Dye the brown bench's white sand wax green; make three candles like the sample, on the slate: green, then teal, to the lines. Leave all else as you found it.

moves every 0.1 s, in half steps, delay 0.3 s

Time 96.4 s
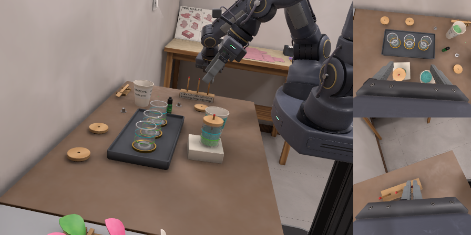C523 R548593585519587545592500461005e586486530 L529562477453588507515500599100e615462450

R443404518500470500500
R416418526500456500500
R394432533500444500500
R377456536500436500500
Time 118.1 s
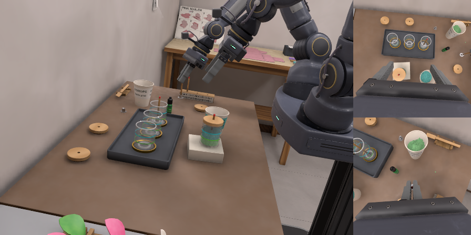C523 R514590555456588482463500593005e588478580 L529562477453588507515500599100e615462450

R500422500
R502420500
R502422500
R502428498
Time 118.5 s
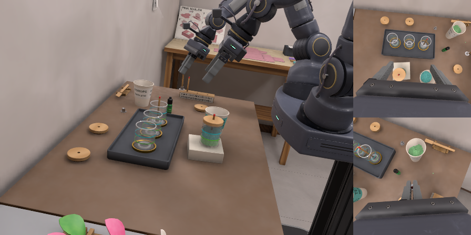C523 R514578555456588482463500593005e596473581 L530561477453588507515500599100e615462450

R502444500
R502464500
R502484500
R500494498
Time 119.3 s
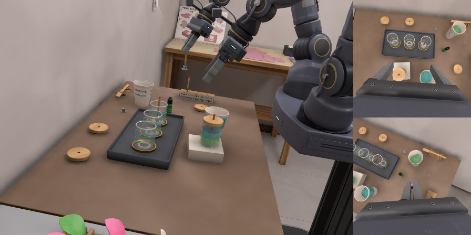C523 R514561555456588482463500593005e605469582 L530561477453588507515500599100e615462450

B499508500
B498519500
B496532500
B495542500
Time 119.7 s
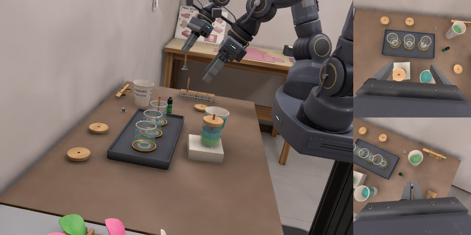C523 R514561555456588482463500593005e605469582 L530561477453588507515500599100e615462450

B493553500
B493560500
B492563500
B492566500
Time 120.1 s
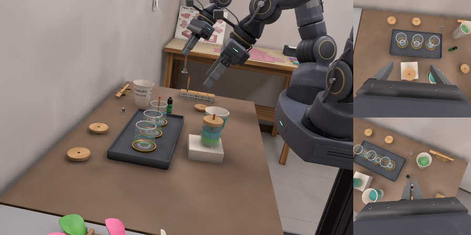C523 R514561538456588482463500593005e605469564 L529561459453588507515500599100e615462432

B492567499
B492563500
B493558500
B494551500
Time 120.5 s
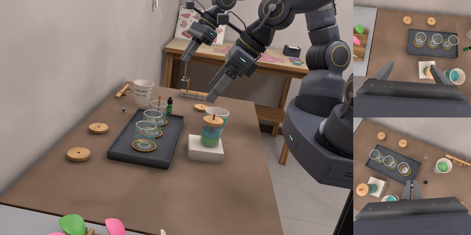C523 R514561514456588482463500593005e605469544 L529561435453588507515500599100e614462412

B495542500
B496531500
B498520500
hold
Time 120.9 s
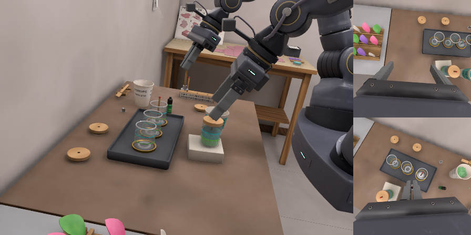C523 R513561489456588483463500593005e604469519 L528562411453588507515500599100e613462387

hold
hold
hold
hold
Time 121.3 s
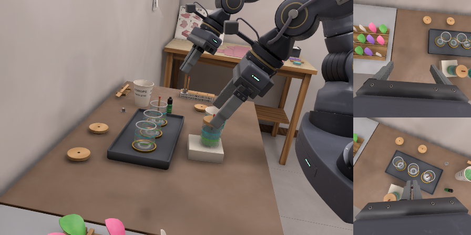C523 R513561482456588483463500593005e604469509 L528562404453588507515500599100e613462377

hold
hold
R500500498
R491504486
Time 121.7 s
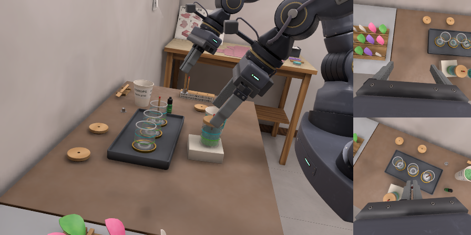C523 R513561483456588482463500593005e604469509 L528562404453588507515500599100e613462378

R478512470
R459522448
R443532426
R434538413
R432538411
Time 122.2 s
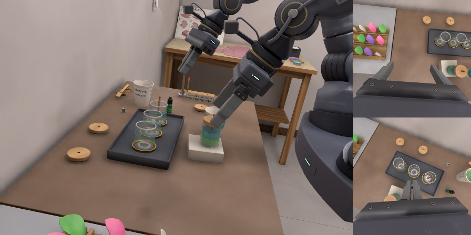C523 R509563479456588482463500593005e597471505 L528561404453588507515500599100e613462378

R440532421
R451526436
R470516460
R484508478
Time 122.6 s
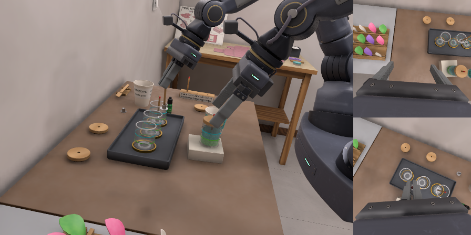C523 R497570463456588483463500593005e585477495 L528562404453588507515500599100e613462378

R495500493
hold
hold
hold
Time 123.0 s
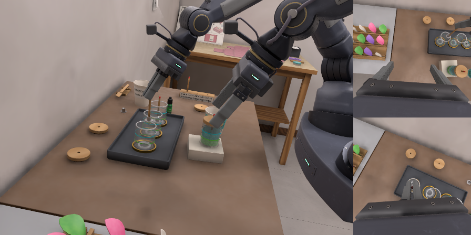C523 R489575453456588483463500593005e578483487 L528562404453588507515500599100e613462377

hold
hold
hold
R503498503
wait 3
R502506500
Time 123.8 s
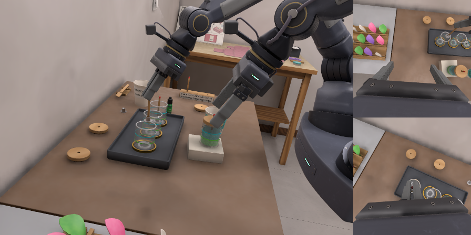C523 R489575454456588482463500593005e578483488 L528562404453588507515500599100e613462377

R500518500
R500536502
R498548502
R500558500
R502558500
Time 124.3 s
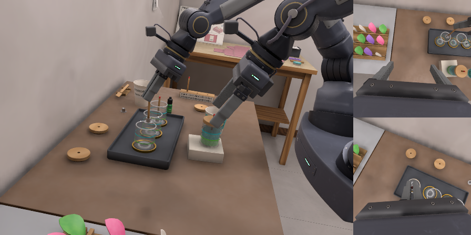C523 R489578454456588482463500593005e576484487 L528562404453588507515500599100e613462377

R504550501
R502534500
R502520500
R502512502500500500511
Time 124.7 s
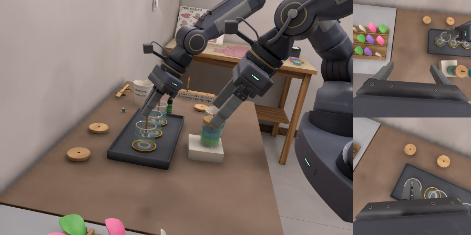C523 R488588454456588482463500593005e572488486 L528562404453588507515500599100e613462377

hold
hold
hold
hold
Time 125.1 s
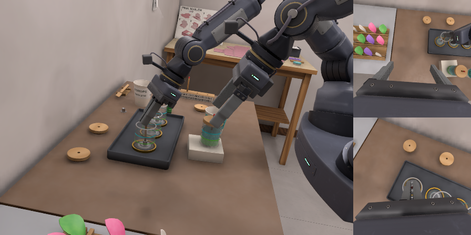C523 R488594454456588482463500593005e570491485 L528562404453588507515500599100e613462377

hold
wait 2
R506490501
R512478503
R519458506
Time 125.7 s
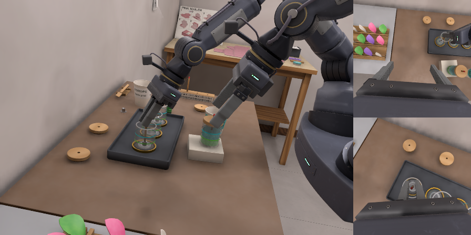C523 R488594454456588482463500593016e570491485 L528562404453588507515500599100e613462377

R524444514500500500509
R528440531500506500500
R529448554500514498500
R529470587499524494500
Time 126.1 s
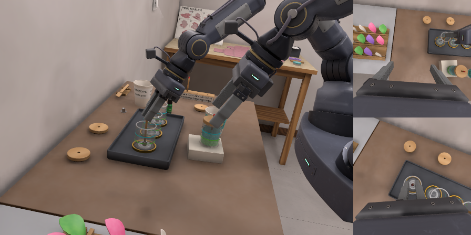C523 R491588455456588482463500593016e573488486 L528562404453588507515500599100e613462377

R532490614500532492500
R534506629500536492500
R535510633501538494500
R536510631501538494500
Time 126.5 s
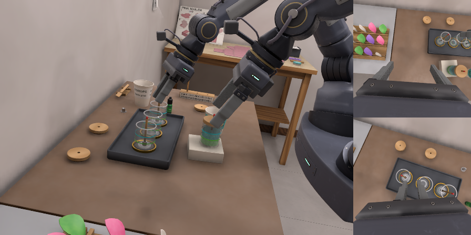C523 R497580468456589488475501597025e581480491 L528562404453588507515500599100e613462377

R535510635501540496500
R535510633501540496500
R534510637503540497500
R535510635502540498500
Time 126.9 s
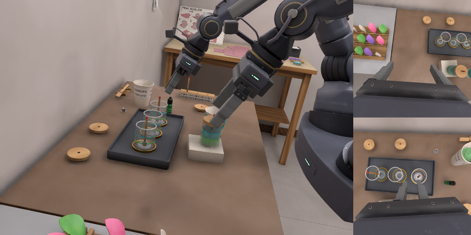C523 R505582500459591501506501600025e587476500 L528562404453588507515500599100e613462377

R536508631502538500500
R537508634504540501500
R534508631503540503500
R534510631503538503500
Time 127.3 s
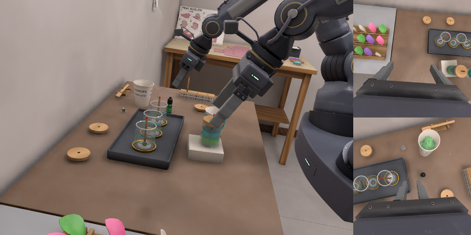C523 R511584525462592512532500595025e589476505 L528562404453588507515500599100e613462377

R536510631505538503500
R536508631505538505500
R533506624505536507500
R530506609505532507500
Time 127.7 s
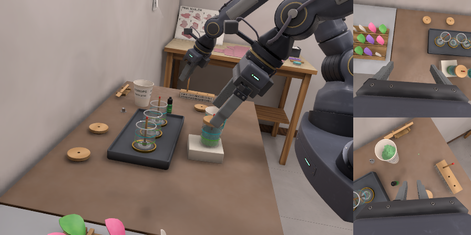C523 R519587557467590527560499580025e588479513 L528561404453588507515500599100e613462377

R525506588505526505500
R516502557503518503500
R508500528502510502500
R504498509
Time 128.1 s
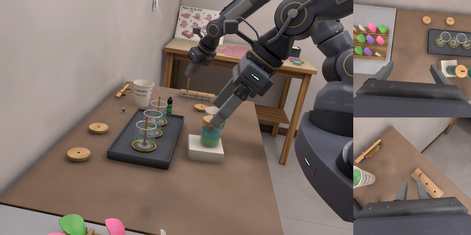C523 R525588578469588536576500565025e586482518 L528561404453588507515500599100e613462377

hold
hold
hold
hold
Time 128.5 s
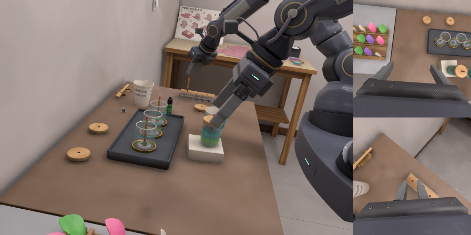C523 R526589584471588538580500560025e585484521 L528561404453588507515500599100e613462377

hold
R501498496
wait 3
R500502500
R499510504
R496520507
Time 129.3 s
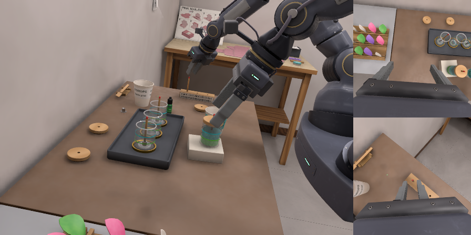C523 R526589584471588538580500560025e585484521 L528561404453588507515500599100e613462377

R494528509
R491530510
R493530511
R494524507500502500500
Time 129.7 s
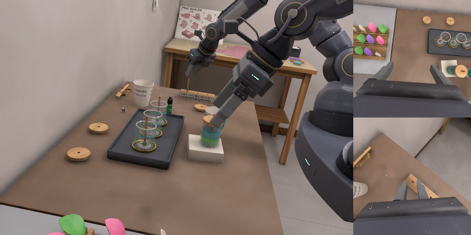C523 R525592585471588538580500560025e583486522 L528561404453588507515500599100e613462377

R499514504
R500504502500500500500
hold
hold
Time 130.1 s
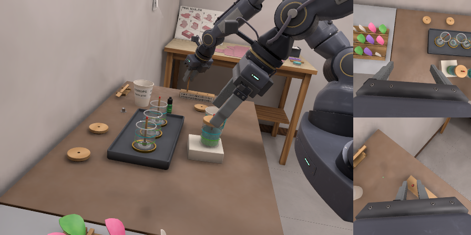C523 R524598587471588539580500560025e580491524 L528561404453588507515500599100e613462377

R502498498500500500475
hold
hold
hold
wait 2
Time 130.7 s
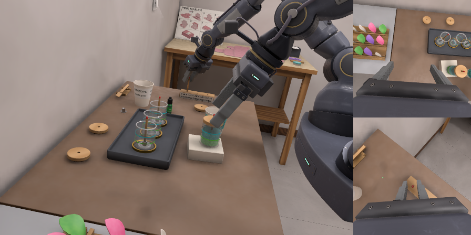C523 R524598587471588538580500560018e579491525 L528561404453588507515500599100e613462377

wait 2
R500488500
R500476498
R502458498
R500442498
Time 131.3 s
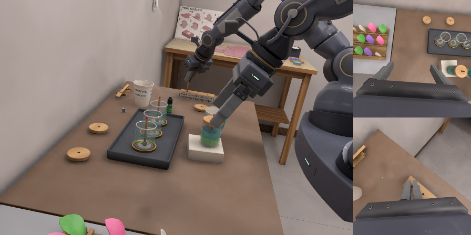C523 R524598587471588538580500560005e579491525 L528561404453588507515500599100e613462377

R495422493500498500500
R486410482500496500500
R465402463500492500500
R445404442500486500500
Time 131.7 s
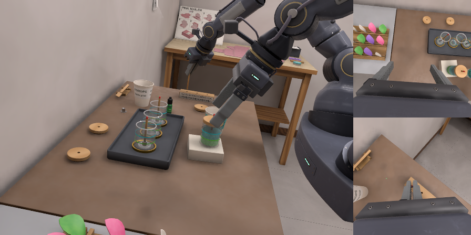C523 R523589587471588538580500560005e583487523 L528561404453588507515500599100e613462377

R428418422500482500500
R416440409500478500500
R408464401500476500500
R404482398500476500500
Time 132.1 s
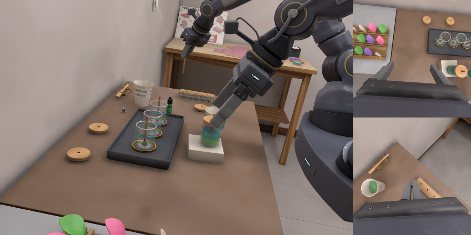C523 R512567576468588535574500567005e588479515 L528561404453588507515500599100e613462378

R402498398500476500500
R403512396500474502500
R404530398500474502500
R411546406500476502500
